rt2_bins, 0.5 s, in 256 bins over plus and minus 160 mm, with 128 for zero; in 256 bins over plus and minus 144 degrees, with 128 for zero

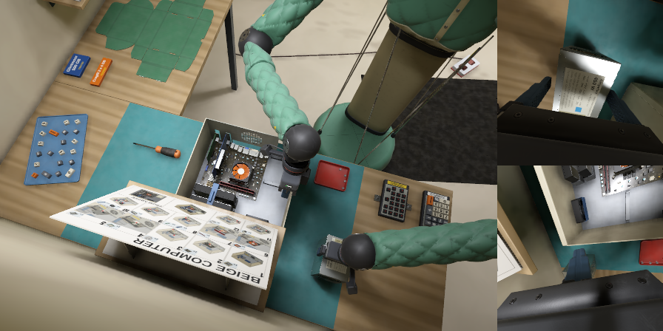R 854 -57 271, 32 12 -94, -88 -32 -34, 0. L 890 178 144, 0 0 -100, 34 -94 0, 104. Base. Camera 1111 17 1138, -28 -23 -93, -61 80 -1

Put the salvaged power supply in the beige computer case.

0 128 128 128 128 128 128 253 128 127 126 128 128 128 108 128 128 128
